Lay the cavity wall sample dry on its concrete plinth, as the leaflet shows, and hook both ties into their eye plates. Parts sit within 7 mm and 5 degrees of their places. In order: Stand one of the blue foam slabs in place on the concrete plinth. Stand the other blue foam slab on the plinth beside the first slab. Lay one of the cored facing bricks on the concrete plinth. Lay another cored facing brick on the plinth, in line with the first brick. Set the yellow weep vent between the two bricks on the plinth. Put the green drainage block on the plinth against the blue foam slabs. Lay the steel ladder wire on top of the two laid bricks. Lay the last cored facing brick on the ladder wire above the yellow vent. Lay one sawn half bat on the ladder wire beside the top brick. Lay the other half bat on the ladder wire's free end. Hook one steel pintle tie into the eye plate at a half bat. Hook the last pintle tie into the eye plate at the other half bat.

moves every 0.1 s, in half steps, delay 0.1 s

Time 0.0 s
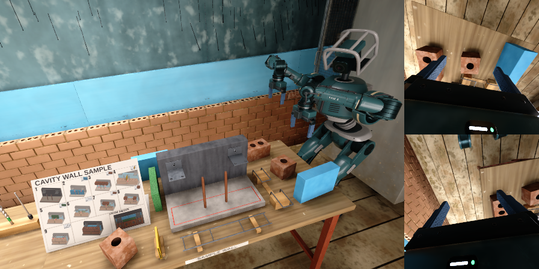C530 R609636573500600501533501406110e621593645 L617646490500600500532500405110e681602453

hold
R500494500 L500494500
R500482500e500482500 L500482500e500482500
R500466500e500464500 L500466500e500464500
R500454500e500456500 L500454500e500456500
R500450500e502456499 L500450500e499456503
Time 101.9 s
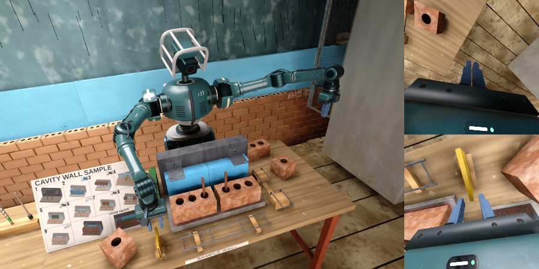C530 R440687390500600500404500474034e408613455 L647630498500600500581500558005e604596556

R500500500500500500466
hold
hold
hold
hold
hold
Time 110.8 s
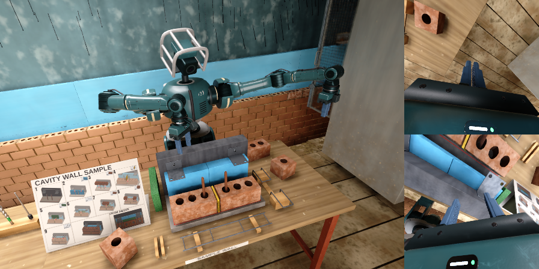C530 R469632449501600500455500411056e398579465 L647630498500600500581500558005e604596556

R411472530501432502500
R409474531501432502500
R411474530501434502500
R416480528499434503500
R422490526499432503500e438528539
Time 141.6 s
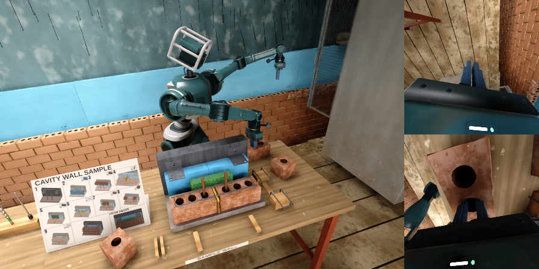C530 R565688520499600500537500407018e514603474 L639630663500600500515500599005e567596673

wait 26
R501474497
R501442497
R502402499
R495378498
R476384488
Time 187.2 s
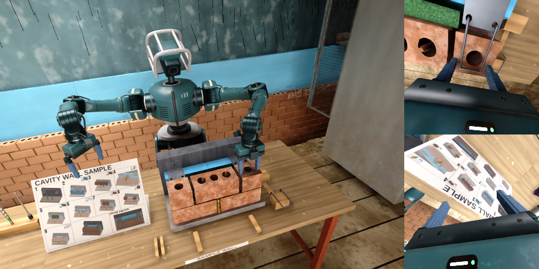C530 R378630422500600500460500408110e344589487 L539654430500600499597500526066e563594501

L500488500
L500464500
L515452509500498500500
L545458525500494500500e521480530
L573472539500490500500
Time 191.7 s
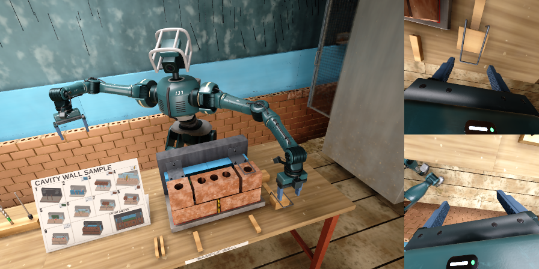C530 R327630493500600499419500441110e331589566 L580682416500600500597500525076e564611488

hold
hold
hold
L500518500
L500538500500498500500
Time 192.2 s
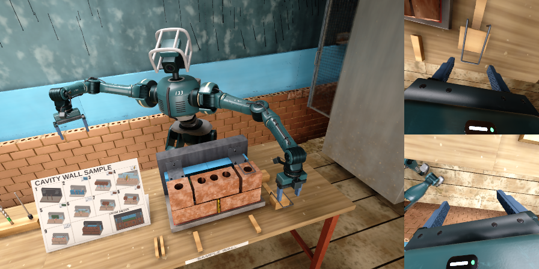C530 R327630493500600500419500441110e331589567 L580682415500600500597500525076e563611487

L500542500
L499538498
L497530499
L500522500
hold
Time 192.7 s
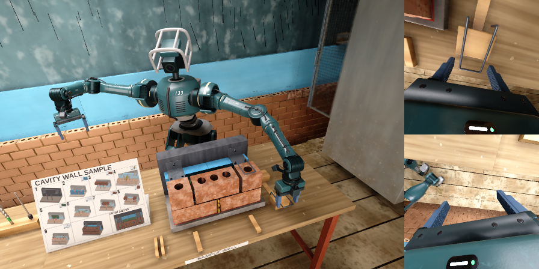C530 R327630493500600500419500441110e331589567 L580693415500600500596500526076e561616485

L500504500
hold
L500500500500500500460
L500500500500500500460
L500500500500500500460
L500500500500500500460
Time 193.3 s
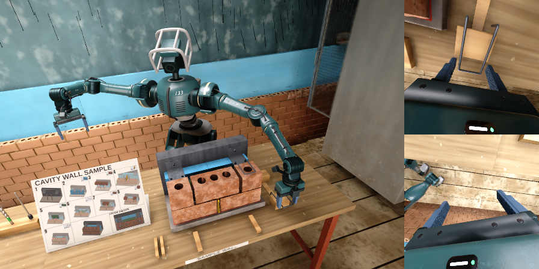C530 R327630493500600500419500441110e331589567 L580694415500600500596500526063e561616485

L500500500500500500460
L500500500500500500490
L500500500500500500490
L500500500500500500490
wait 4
L500470500
L500436500
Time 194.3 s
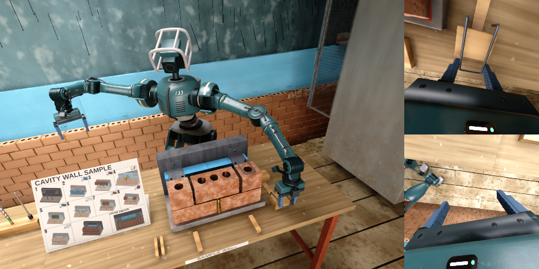C530 R327630493500600500419500441110e331589567 L580693415500600500597500526054e561616485

L501410502
L499398503
L501394502e508466510
L500394500e499460503
L498394501e496464500
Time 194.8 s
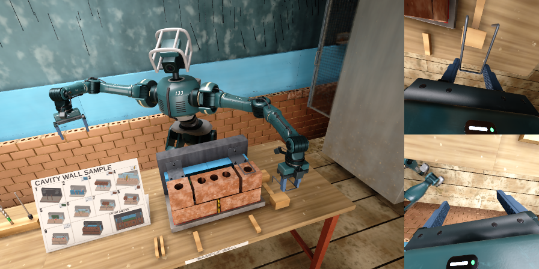C530 R327630493500600500419500441110e331589567 L580666416500600499597500526054e565608489

L494394502
L481398506
L461406510
L437428515
L415452520
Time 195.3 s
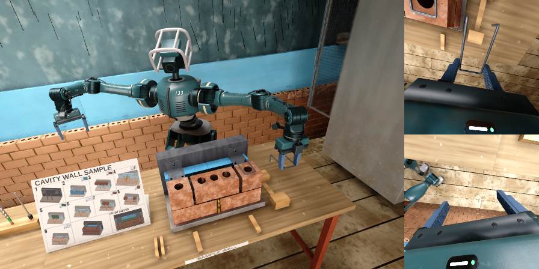C530 R327630493500600500419500441110e331589567 L575641417500600499597500526054e565599490

L401474524
L398492525e509498511
L396500526
L393502525
L391504519
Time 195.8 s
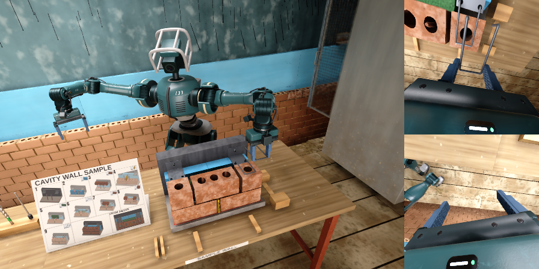C530 R327630493500600500419500441110e331589567 L546633424501600499597499526054e567598494

L391508513
L389510505e470478474
L391512498
L391514489
L393518482
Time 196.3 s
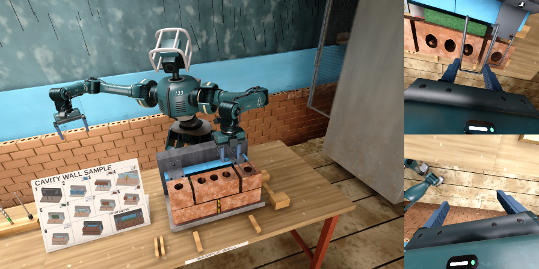C530 R327630493500600500419500441110e331589567 L516636426500600500597500526054e560594487

L396520474
L400520468e425484455
L401522465e420488458
L402522463e414498460
L400524463e407502463
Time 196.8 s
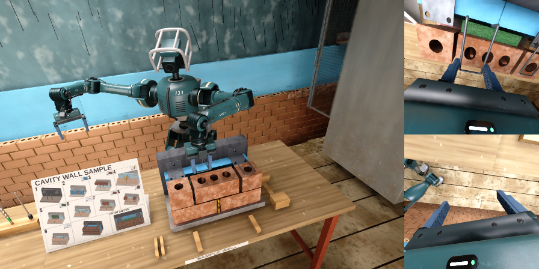C530 R327630493500600500419500441110e331589567 L488641418500600500597500526054e540590475

L406522466
L423518471
L446512479
L474506489
L492502497
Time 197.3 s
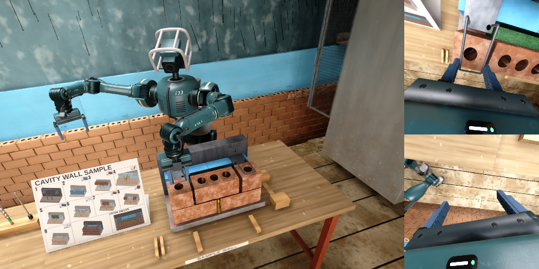C530 R327630493500600500419500441110e331589567 L467646411500600500597500526054e517592467

hold
hold
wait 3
L503506497
L507512495500502500500
L505514496
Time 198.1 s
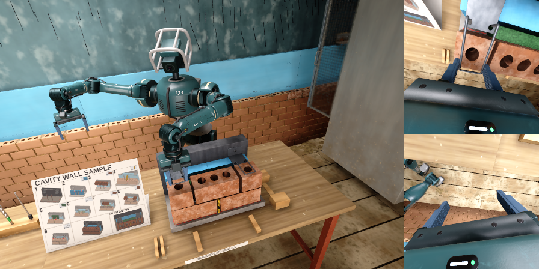C530 R327630493500600500419500441110e331589567 L467647410500600500597500526054e516593467

L501514497
L500512500
L500512500
L500516500
L500518500
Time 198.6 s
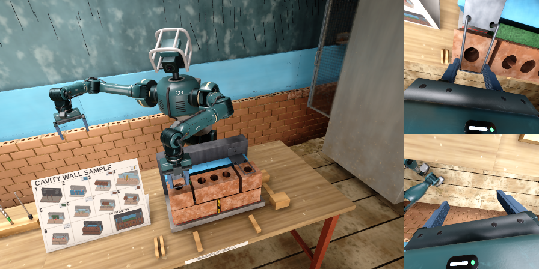C530 R327630493500600500419500441110e331589567 L468651410500600500597500525054e517595466

L500518500
L500516500
L500510500
hold
hold
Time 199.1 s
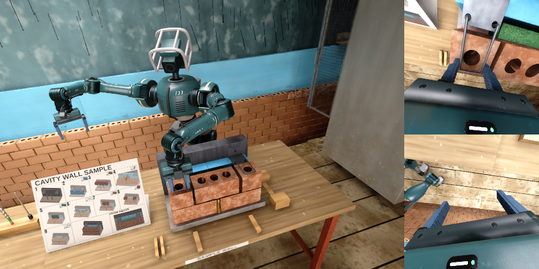C530 R327630493500600500419500441110e331589567 L468655410500600500597500525054e517597466

L500500500500500500512
hold
hold
hold
L500488500
